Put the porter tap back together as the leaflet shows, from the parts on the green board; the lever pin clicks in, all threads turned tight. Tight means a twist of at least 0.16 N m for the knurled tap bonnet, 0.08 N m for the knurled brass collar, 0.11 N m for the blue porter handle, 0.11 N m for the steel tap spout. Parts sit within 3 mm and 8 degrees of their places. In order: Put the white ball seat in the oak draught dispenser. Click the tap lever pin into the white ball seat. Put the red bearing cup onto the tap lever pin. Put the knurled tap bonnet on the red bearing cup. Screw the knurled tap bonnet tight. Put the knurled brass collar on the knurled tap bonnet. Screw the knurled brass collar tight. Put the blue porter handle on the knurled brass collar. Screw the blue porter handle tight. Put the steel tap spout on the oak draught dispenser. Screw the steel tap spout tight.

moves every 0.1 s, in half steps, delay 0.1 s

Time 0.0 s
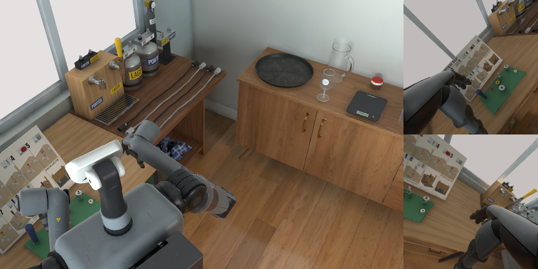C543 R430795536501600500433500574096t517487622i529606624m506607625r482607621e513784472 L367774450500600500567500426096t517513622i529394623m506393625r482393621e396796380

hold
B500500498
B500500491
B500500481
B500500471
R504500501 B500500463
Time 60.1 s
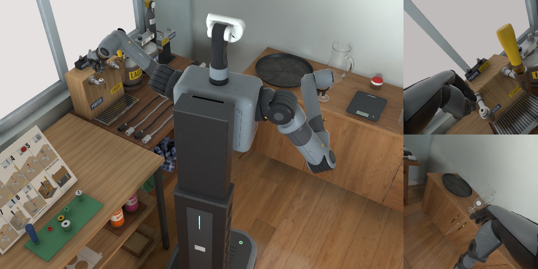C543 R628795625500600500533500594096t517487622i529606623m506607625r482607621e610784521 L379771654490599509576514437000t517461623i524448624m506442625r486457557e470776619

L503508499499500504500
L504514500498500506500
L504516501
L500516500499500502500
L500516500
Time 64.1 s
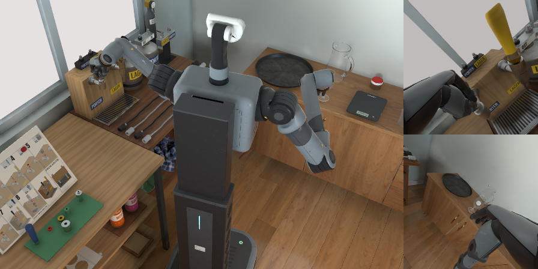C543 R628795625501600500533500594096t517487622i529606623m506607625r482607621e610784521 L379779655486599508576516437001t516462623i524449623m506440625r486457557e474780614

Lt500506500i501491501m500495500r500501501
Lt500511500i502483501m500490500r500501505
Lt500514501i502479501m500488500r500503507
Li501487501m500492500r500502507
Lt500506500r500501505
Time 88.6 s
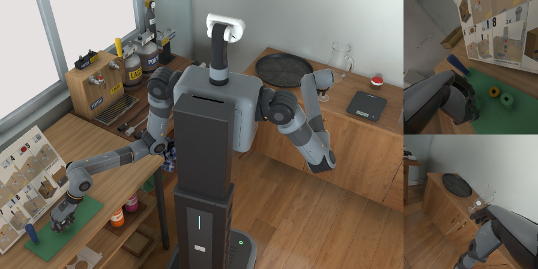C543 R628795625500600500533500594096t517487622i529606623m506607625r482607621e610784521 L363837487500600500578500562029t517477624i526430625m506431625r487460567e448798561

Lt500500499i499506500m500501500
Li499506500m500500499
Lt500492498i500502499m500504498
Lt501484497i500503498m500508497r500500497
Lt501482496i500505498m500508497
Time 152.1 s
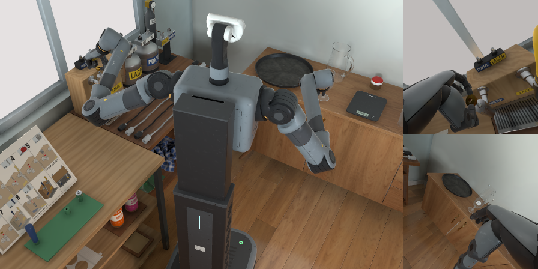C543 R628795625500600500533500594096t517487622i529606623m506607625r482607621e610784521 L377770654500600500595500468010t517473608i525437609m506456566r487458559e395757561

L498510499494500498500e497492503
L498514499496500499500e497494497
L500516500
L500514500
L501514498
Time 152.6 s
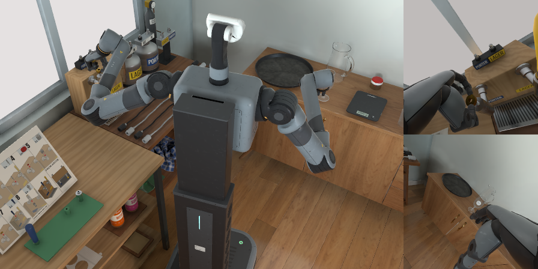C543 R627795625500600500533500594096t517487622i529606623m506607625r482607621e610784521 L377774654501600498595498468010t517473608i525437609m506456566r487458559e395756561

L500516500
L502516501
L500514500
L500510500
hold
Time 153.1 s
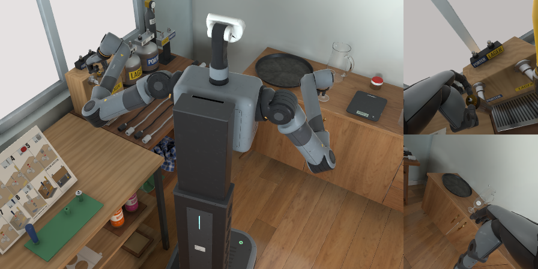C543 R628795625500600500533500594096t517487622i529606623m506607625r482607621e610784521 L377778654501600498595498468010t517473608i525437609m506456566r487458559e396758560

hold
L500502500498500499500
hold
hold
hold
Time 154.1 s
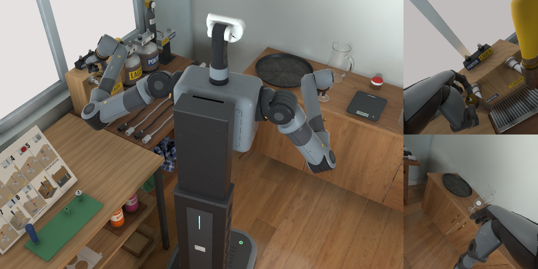C543 R628795625500600500533500594096t517487622i529606623m506607625r482607621e610784521 L377778654501600497583497444011t518473607i525437609m506455565r486457558e396758556

L497502501500594500500m500500499r500500499
L497504503500596500500
L499504504500596500500
L499502504501596498500
L499502504501596498500
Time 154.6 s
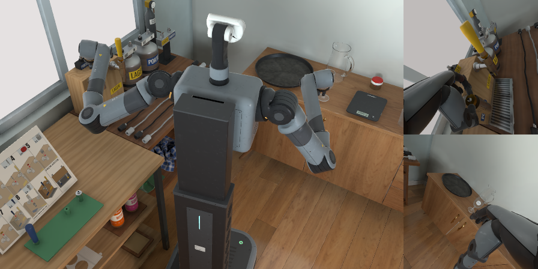C543 R628795625500600500533500594096t517487622i529606623m506607625r482607621e610784521 L377778655498600497509497400010t518473607i525437609m506455563r486457556e396755548

L500504504501596498500
L500502504501596498500
L501502503500596500500
L503502503500596500500
L503502503500594500500
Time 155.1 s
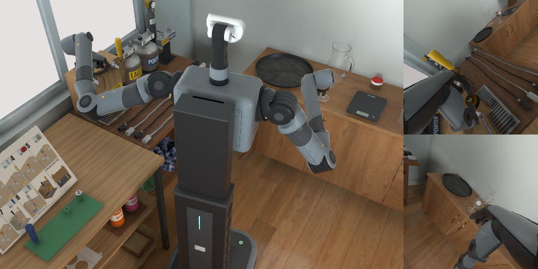C543 R628795625500600500533500594096t517487622i529606623m506607625r482607621e610784521 L378778656496600500428497431010t518473607i525437609m506455563r486457556e392750560

L501502503500582500500
L501502503498564499500e497460554
L499502502498536499500e496462528
L499502502500514500500
hold
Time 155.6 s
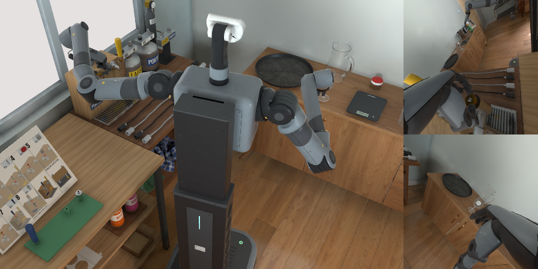C543 R628795625500600500533500594096t517487622i529606623m506607625r482607621e610784521 L378778656497600502402498481010t518473607i525437609m506455563r486457556e391741575

hold
hold
hold
hold
L497500501t501497499i500504499
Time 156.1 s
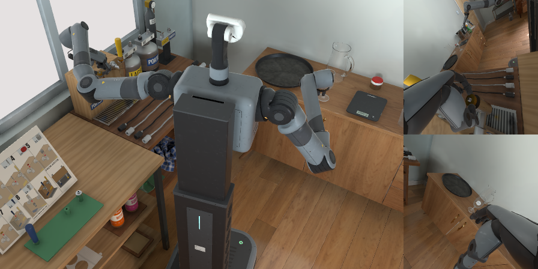C543 R628795625500600500533500594096t517487622i529606623m506607625r482607621e610784521 L378778656497600502402498482010t518473607i525437609m506455563r486457556e391740576

Lt500501500i500501500
L499500502i500499500
L500500500500494500500t500502500i500498500
L498500499500472500500t500502500i500498500e495500473
L498500499500444500500t500503500i500497499
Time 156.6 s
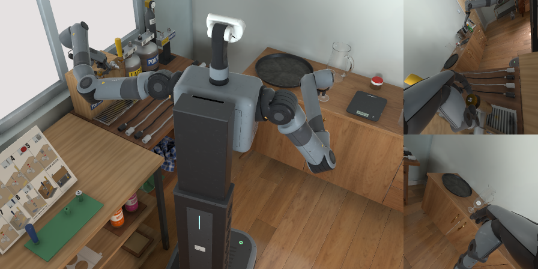C543 R628795625500600500533500594096t517487622i529606623m506607625r482607621e610784521 L378778656497600502403498477013t518475608i526435609m506455563r486457556e391740575

L496500499498420499500t500504500i501495500m500501504r500501504
L497498497501406498500t500502500m500500506r500501505
L497498497503400499500m500500506r500501505
L497498497503398499500m500500506r500501505
L499498497501398498500m500500505r500501505
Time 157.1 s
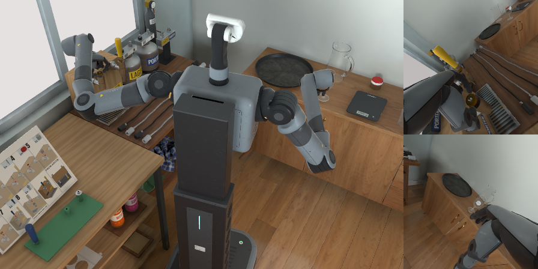C543 R627795625501600500533500594096t517487622i529606623m506607625r482607621e610784521 L377778656498600499451498413019t518478608i526430609m506456570r487459562e391746556

L499498497501398498500m500500504
L501500498502398501500r500500502e516526468
L501500496502398501500
L503500499502398501500e507524511
L503500499501398503500
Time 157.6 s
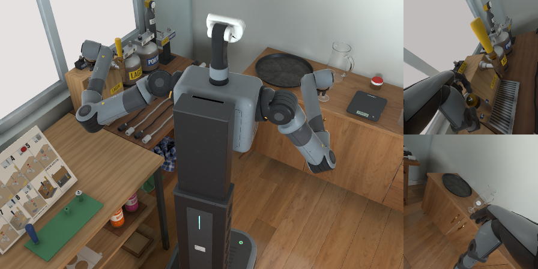C543 R628795625501600500533500594096t517487622i529606623m506607625r482607621e610784521 L377778654501600499544499410019t518478608i526429609m506456575r487459566e395750545

L503500499499396502500
L501500496499398502500e485486565
L501500498499412502500
L501498498497432501500
L501498498497460501500e496492539
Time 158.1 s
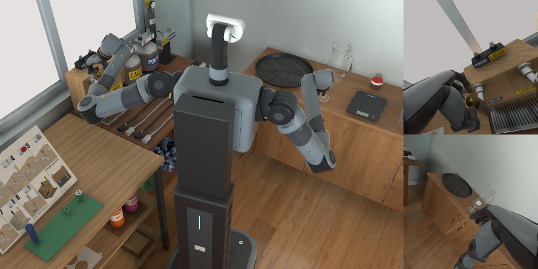C543 R628795625500600500533500594096t517487622i529606623m506607625r482607621e610784521 L377778654501600502597500478019t518478608i526429609m506456575r487459566e393751557

hold
hold
hold
Lt500497500i500503500
Lt500495500i500505500
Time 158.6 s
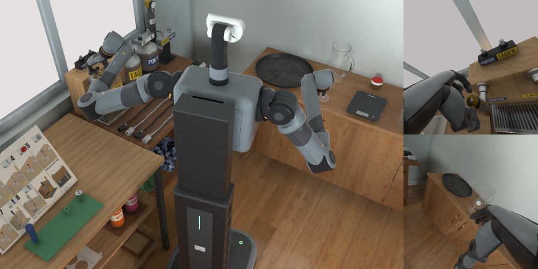C543 R628795625501600500533500594096t517487622i529606623m506607625r482607621e610784521 L377777654500600501599500489019t518478608i526430609m506456575r487459566e393750562

Li500505500
Li500505500
Lt500503500i500505500
L500500500i500503500
Lt500499499i500502499
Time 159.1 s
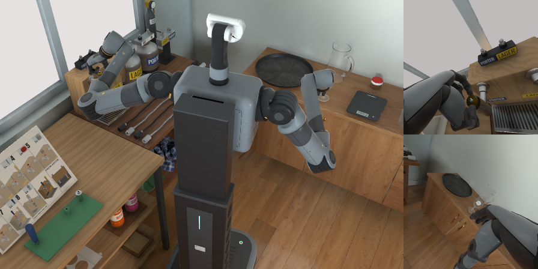C543 R628795625500600500533500594096t517487622i529606623m506607625r482607621e610784521 L377777654500600500599500489013t518476608i525437609m506456575r487459566e392750562

Lt500495499i500503498m500501497r500500497
L502500501500504500500t500496499i500502498
L500502500500528500500t500497499i500503499m500500497r500500497
L497504501500556500500m500500497r500500497
L497506501498580499500i499504499m500500497
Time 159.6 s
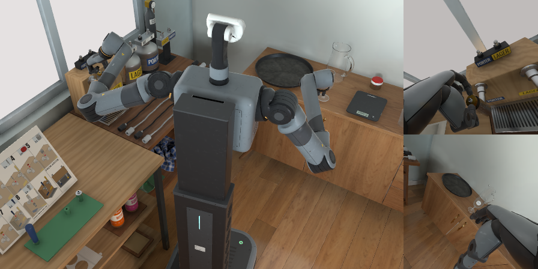C543 R628795625500600500533500594096t517487622i529606623m506607625r482607621e610784521 L377777654500600500597500474010t517473607i525437609m506456571r487459563e393750560

L497508501498594499500t500497499i499505498m500500497r500500497e508498431
L497508503500600500500i499506497m500500497r500500497e509496440
L499508504501604498500t500496499i499507497m500500497e506490453
L499508504501604498500m500500497r500499498e502490477
L499508504501602498500t501495498
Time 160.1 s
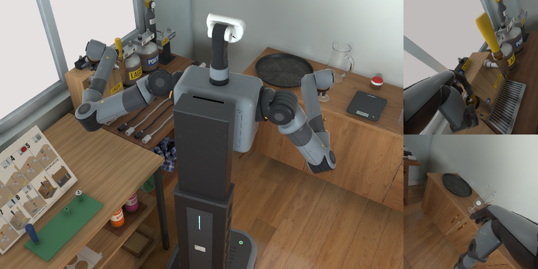C543 R628795624500600500533500594096t517487622i529606623m506607625r482607621e610784521 L377778655500600499539499408010t517473607i525437609m506456566r487459559e394749545

L499508504501602498500m500499498r500499499
L500508504501604498500r500499499
L500508504500604500500r500499499
L502508505498604499500
L503508503499604497500
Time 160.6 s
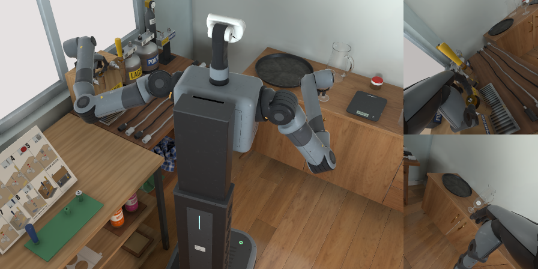C543 R628795624500600500533500594096t517487622i529606623m506607625r482607621e610784521 L378778655499600500446500416010t518473607i525437609m506455564r486457557e392746553

L503508503499600497500
L503508503498588499500
L503506503498570499500
L502506501498540499500
L500506500500514500500
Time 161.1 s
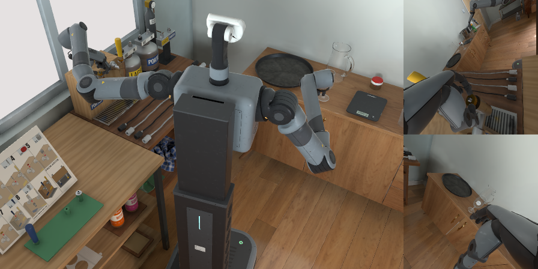C543 R628795625500600500533500594096t517487622i529606623m506607625r482607621e610784521 L378778656500600500402500480010t518473607i525437609m506455564r486457557e391739576

hold
hold
L499502502t500496499i499506498
L499500502t500499500i500502500
Lt500501500i500499500
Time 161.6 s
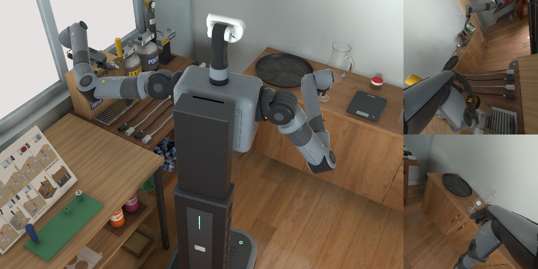C543 R628795624500600500533500594096t517487622i529606623m506607625r482607621e610784521 L378778656500600501402500481010t518473607i525436609m506455564r486457557e391739577

L500502500498496499500t500502500
L500502500498472499500t500503500i500498499
L498502499500444500500t500503500i500497500e495514445
L496500499500420500500t500504500i501494500m500500502r500501501
L497498497499404502500t500504500m500501505r500501505
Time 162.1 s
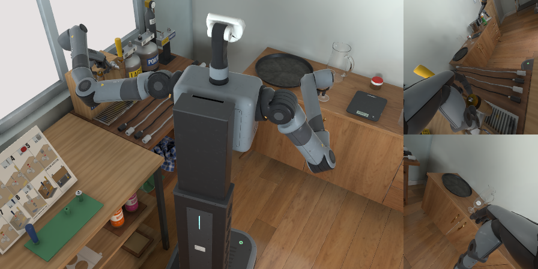C543 R628795625501600500533500594096t517487622i529606623m506607625r482607621e610784521 L378778656500600500411500454016t518476607i526433609m506455564r486457557e390741571

L497498497502398501500t499502500m500500506r500501505
L497498497502398501500t499500500m500500506r500501505
L499500497500398500500t500499500m500500506r500501505
L499500497502398501500r500501504e516518446
L501500498502398501500e516528468
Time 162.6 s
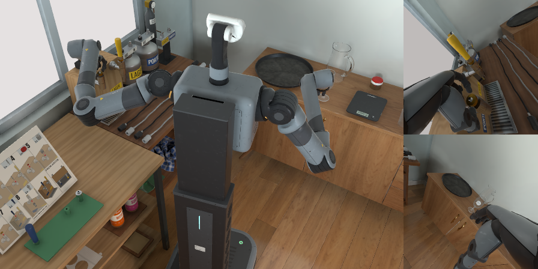C543 R628795625501600500533500594096t517487622i529606623m506607625r482607621e610784521 L377778655500600499487499401019t517478607i526429609m506456573r487460565e392746548

L501500498502396501500m500500501r500500501
L501500498501396503500r500500501
L503500497499398502500
L503500499499398502500
L503500499499398502500e487490565
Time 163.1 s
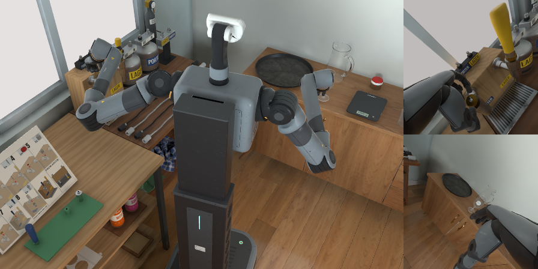C543 R628795625501600500533500594096t517487622i529606623m506607625r482607621e610784521 L377778654501600500574499433019t517478607i526429609m506456575r487460567e394751547

L503498499499412502500e486480567
L501498498499430502500
L501498498497460501500
L500498500497486501500
hold
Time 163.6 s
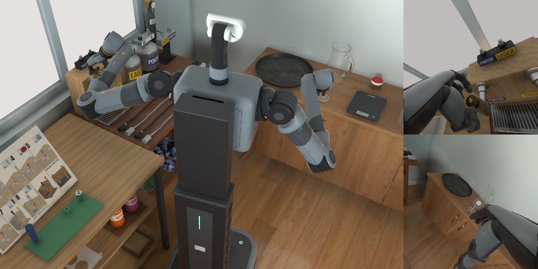C543 R628795625501600500533500594096t517487622i529606623m506607625r482607621e610784521 L378778654500600500599500489019t517478607i526429609m506456575r487460567e392749561

hold
Lt500498500i500503500
Lt500495500i500505500
hold
Li500505500
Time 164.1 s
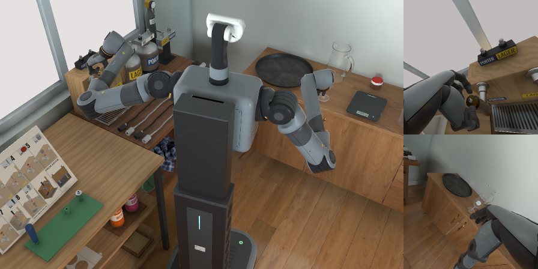C543 R628795625500600500533500594096t517487622i529606623m506607625r482607621e610784521 L378778654500600500599500489015t517475607i526433609m506456575r487460567e392749562

Lt500503500i500505500
Li500505500
Lt500501500i500501499
Lt500496499i500502498m500500498r500500498
Lt500497500i500501499m500500497r500500497
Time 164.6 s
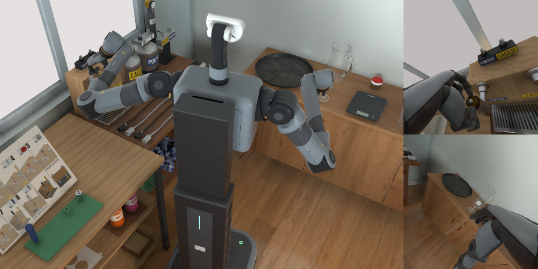C543 R627795625501600500533500594096t517487622i529606623m506607625r482607621e610784521 L377778654500600500599500489013t517476607i525437609m506456575r487460567e392749562

Lt500497500i500502500m500500497r500500497
L501500498500504500500t500498500m500500497r500500497
L498502499500528500500t500497499i500504499m500500497r500500497
L497506501500556500500m500500497r500500497e502498449
L497508501501580498500t500497499i499505498m500500497r500499498
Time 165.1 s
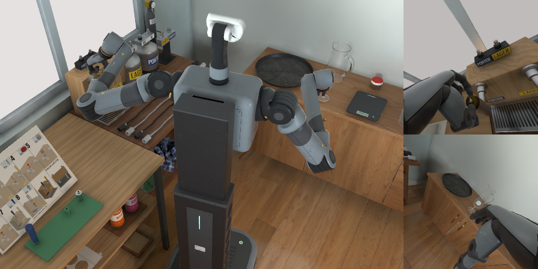C543 R628795625500600500533500594096t517487622i529606623m506607625r482607621e610784521 L377778654500600500597500475010t517473607i525437609m506456570r487460562e392749560

L497508501501596498500i500506498m500500497r500499498
L497508501500602500500t501496499m500500497r500499498e510496438
L497510503500604500500t501495498i500507497m500500497r500499498e506488453
L497510503500604500500i499508497m500499498r500499498
L497510503501602498500t501494498m500499498r500499498
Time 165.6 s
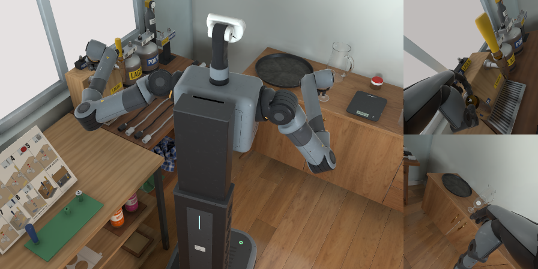C543 R628795624500600500533500594096t517487622i529606623m506607625r482607621e610784521 L377778655500600500539500408010t517473607i525437609m506456565r487458558e394748544

L497510503499602497500
L498510506498602499500
L499510504501604498500
L500510504501604498500
L500510504499604497500
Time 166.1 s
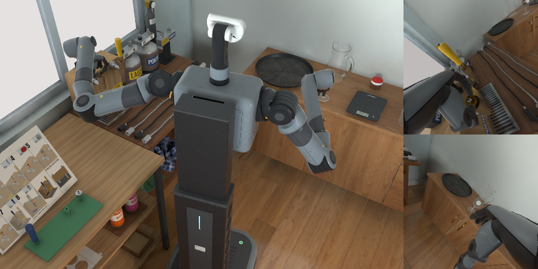C543 R628795624500600500533500594096t517487622i529606623m506607625r482607621e610784521 L378778655500600500446500416011t517473607i525437609m506455563r486457557e391745552

L502510505498602499500
L502508505498588499500
L501508503498570499500
L499508502498540499500
hold
